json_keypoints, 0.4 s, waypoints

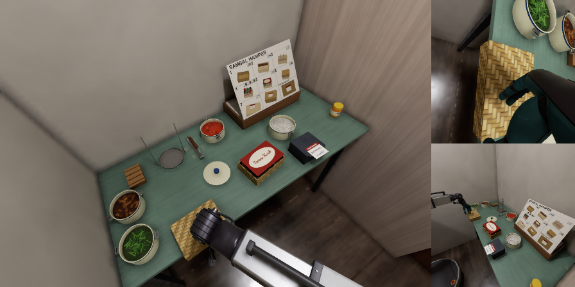R 670 82 106, -20 -48 -86, 75 49 -44, 62, tips 15 9 122, 24 86 123, 6 86 123, -9 31 78, -19 32 71. Base. Camera 476 166 847, 49 -40 -77, -72 -69 -11
{"arm": {"points": [693.6, 139.4, 208.7, 639.0, 62.2, 124.2, 700.7, 102.4, 87.6], "thumb": [15.3, 9.0, 121.9], "index": [23.6, 85.9, 123.0], "middle": [6.3, 86.3, 122.8], "ring": [-8.7, 31.3, 78.4], "little": [-18.5, 32.0, 70.5]}, "base": [0.0, 0.0, 0.000]}

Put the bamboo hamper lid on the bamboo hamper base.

{"arm": {"points": [652.0, 177.0, 193.5, 628.7, 69.8, 129.8, 666.7, 122.9, 79.8], "thumb": [14.8, 8.9, 122.0], "index": [23.6, 85.4, 122.7], "middle": [6.3, 86.6, 123.0], "ring": [-8.7, 31.2, 77.7], "little": [-18.3, 32.1, 70.9]}, "base": [-0.1, 0.0, 0.000]}
